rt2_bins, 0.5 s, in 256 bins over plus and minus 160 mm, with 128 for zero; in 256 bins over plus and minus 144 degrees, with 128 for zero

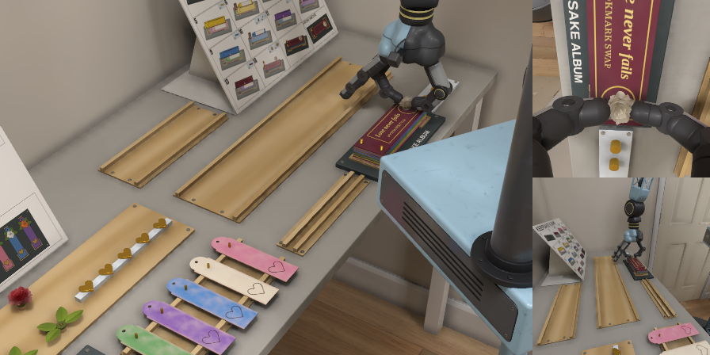R 540 -63 46, -1 0 -100, 84 54 0, 18, tips 0 -23 158, 30 114 166, 0 18 160, -30 114 166. Camera -551 719 853, 73 -33 -60, -41 -91 -1

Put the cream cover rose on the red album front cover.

0 128 128 128 128 128 128 213 128 123 128 128 128 128 128 133 128 128 127 129
